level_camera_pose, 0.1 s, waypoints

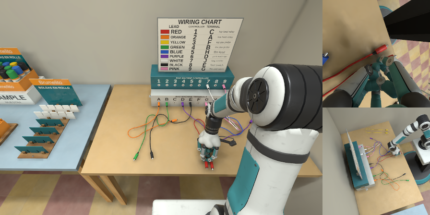R 221 694 347, -4 93 -37, -98 -11 -16, 16, tips 0 24 106, 13 -4 147, 8 11 147, 5 -9 126, 23 9 80. Base. Head 0 45. Camera 1557, 0 71 71, 100 0 0
R555674337496593463402489484016t500500500i500500500m500500500r500500500l500500500 B500500500 E500500

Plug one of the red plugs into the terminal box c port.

R554672337494593463401489488022t500504494i491505494m496497496r507493488l498497513 E498502
